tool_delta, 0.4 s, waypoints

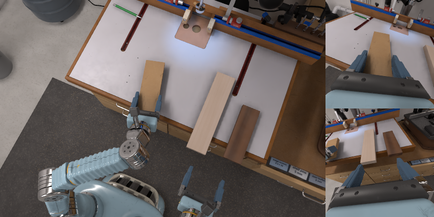R 116 875 2, 36 47 81, 91 0 -41, 94. L -68 906 272, 15 41 90, 99 0 -16, 69. Camera 1952, -2 97 25, 100 2 0

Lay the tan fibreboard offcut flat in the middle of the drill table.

R500500500 L519547540483501507478
